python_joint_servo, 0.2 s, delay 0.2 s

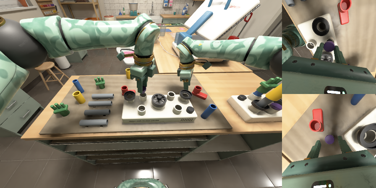R joints 113 30 -116 75 -118 115 -58, 555 -279 72, -16 -28 -94, -86 50 0, 56. L joints 116 7 -97 83 -107 106 -79, 480 -20 144, 0 1 -100, 86 -50 -1, 35. Torso joints 293. Base. Camera 165 -3 430, 69 -2 -72, -3 -100 0
right.servo_j([1.979, 0.529, -2.019, 1.305, -2.056, 2.013, -1.012])
right.gripper.move(0.056)
left.servo_j([2.020, 0.116, -1.696, 1.448, -1.862, 1.858, -1.382])
left.gripper.move(0.035)
torso.move(0.293)
base.move(0.000, 0.000, 0.000)

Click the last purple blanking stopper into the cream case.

left.servo_j([2.011, 0.109, -1.693, 1.442, -1.868, 1.846, -1.369])
left.gripper.move(0.025)
